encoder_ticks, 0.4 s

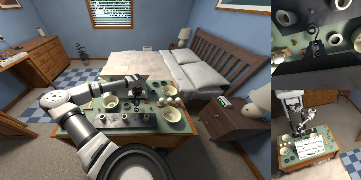R joints -58 96 96 121 88 82 118, 658 -11 110, 0 0 -100, 1 100 0, 17. Torso joints 667. Base. Head 0 45. Camera 251 0 662, 71 0 -71, 0 -100 0
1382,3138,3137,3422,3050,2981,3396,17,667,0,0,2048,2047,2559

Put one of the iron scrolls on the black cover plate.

1278,3143,3161,3601,3089,2959,3313,0,667,0,0,2048,2047,2559
